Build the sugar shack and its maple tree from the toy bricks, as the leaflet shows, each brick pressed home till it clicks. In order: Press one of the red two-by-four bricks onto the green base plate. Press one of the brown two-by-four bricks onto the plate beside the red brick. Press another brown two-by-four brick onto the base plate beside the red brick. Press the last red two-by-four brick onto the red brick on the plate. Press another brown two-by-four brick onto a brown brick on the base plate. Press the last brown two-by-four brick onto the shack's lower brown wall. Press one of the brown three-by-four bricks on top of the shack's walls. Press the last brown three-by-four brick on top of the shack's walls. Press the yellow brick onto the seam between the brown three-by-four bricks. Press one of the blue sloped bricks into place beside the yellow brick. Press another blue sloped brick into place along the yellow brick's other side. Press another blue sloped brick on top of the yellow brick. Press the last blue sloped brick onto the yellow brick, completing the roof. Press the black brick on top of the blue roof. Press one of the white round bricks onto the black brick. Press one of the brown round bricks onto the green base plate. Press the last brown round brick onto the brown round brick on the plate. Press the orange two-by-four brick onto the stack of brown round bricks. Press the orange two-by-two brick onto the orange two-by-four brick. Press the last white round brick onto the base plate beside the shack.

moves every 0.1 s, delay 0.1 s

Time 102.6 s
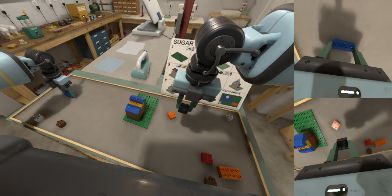C549 R534568304500600500593500463031e605517275 L386602353500600500593500462063e367538279 E510549

L500491500500500500490
L502484500500500500490
L511484496
L523487491
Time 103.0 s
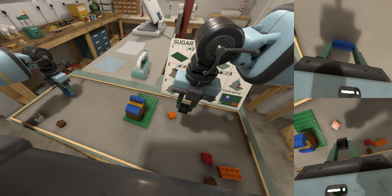C549 R534568304500600500593500463031e605517276 L387597353500600500593500462062e367537279 E510549

L535486488
L543485485e501493501
L545484484e504492505
L546484484e506493508
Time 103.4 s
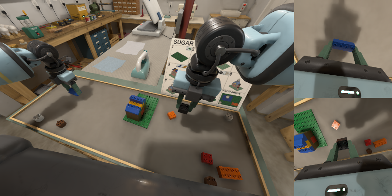C549 R534568304500600500593500463031e605518276 L403591347500600500593500462062e367535279 E510549

L546486484
L546486484
L547485484
L547487483
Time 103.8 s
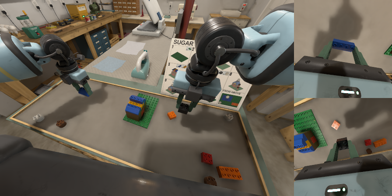C549 R534568304500600500593500463031e605518276 L424584340500600500593500462062e370533283 E510549

L546487484500499499500e515490516
L546487484
L546487484500500500500
L547487484
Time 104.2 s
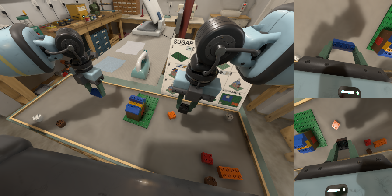C549 R534568304500600500593500463031e605517275 L444578332500600500593500463062e378528290 E510549

L547487484
L546488483e531487520
L546491483e533487519
L546495484e535490519
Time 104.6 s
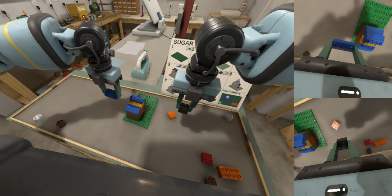C549 R534568304500600500593500463031e605518276 L465573325500600500593500463062e390524300 E510549

L543499485e534494516
L537499487e530495513
L527500491
L518501494
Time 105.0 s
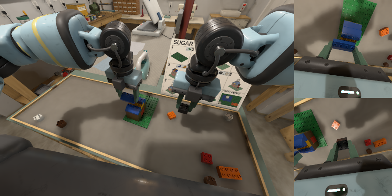C549 R534568304500600500593500463031e605518276 L482573318500600500593500463062e405521307 E510549

L509502497
L502503499
L500503500
L499502500
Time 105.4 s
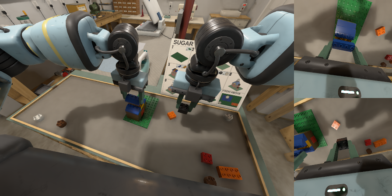C549 R534568304500600500593500463031e605518276 L486574317500600500593500463062e410521308 E510549

L500501500
hold
L500500500500499500500
hold
hold
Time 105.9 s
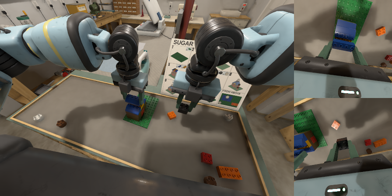C549 R534568304500600500593500463031e605518276 L486574317500600500593500463062e410521309 E510549

L499508500
L499516499
L500515500
L501510502
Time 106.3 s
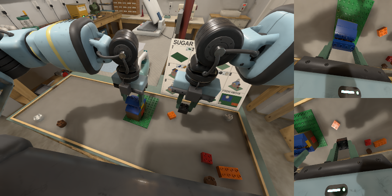C549 R534568304500600500593500463031e605518276 L486577317500600500593500463062e409523309 E510549

L500507503
L499504502
L501502500
L502502500
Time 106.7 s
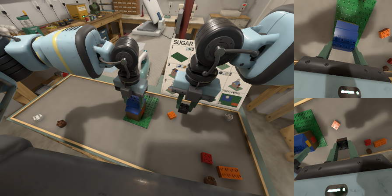C549 R534568304500600500593500463031e605518276 L486581318500600500593500463062e409525309 E510549

L501508500
L500514500
L500516500
L500515500
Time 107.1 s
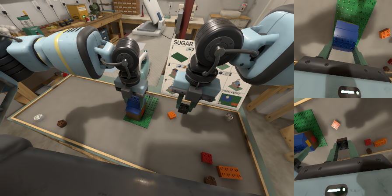C549 R534568304500600500593500463031e605518276 L486582318500600500593500463063e410525310 E510549

L500515500
L500513500
L500507500
L500502499
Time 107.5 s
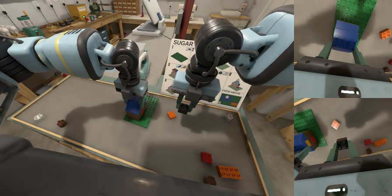C549 R534569304500600500593500463031e605518276 L486582318500600501593500463063e410526310 E510549

L500501499
hold
hold
hold
L500500499499500500514
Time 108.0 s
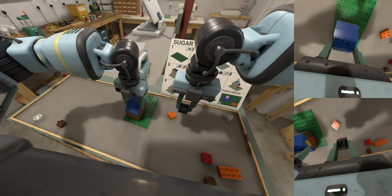C549 R534568304500600500593500463031e605518276 L486582318500600501593500463062e409526309 E510549

hold
hold
hold
L500498500
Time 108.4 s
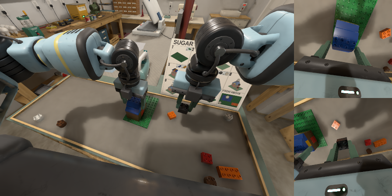C549 R534568304500600500593500463031e605518276 L486582318500600500593500463076e409526309 E510549

R498500501 L500486500
R494498502 L498474500500500500475e500485497
R484495506 L488481498e489486494
R473493511 L475493496e477497490
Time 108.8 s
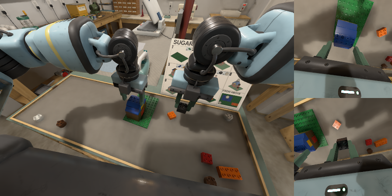C549 R532567305500600500593500463031e604517276 L485575317500600500593500463061e409522309 E510549

R462492514 L463500495500501500500e466504486
R457493517 L455501494500502500500e459506481
R456495518 L453503493e457507477
R455497518 L454506493499502500500e459509474
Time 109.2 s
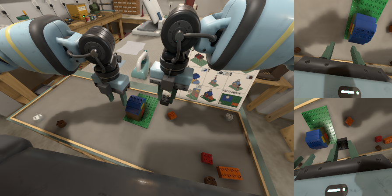C549 R516564312500600499593500463031e589515283 L468574315501600500592500462051e395522302 E510549

R455500518 L454509493e459511470
R456504518 L453510493500501501500
R459506516 L453510493500502501500
R464506514 L454510493
